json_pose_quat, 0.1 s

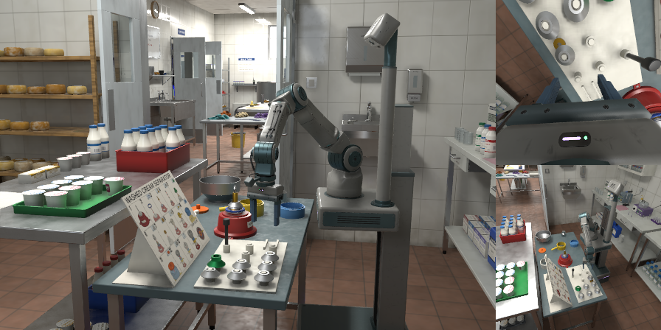R 353 495 142, 0 0 -100, 91 -42 0, 74. Base. Camera 229 2030 609, 11 -98 -18, -99 -12 0
{"arm": {"position": [0.353, 0.495, 0.142], "rotation": [0.001, 0.843, 0.538, -0.002], "gripper": 0.074}, "base": [0.000, 0.000, 0.000]}

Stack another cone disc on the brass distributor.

{"arm": {"position": [0.337, 0.528, 0.108], "rotation": [0.000, 0.836, 0.549, 0.000]}}
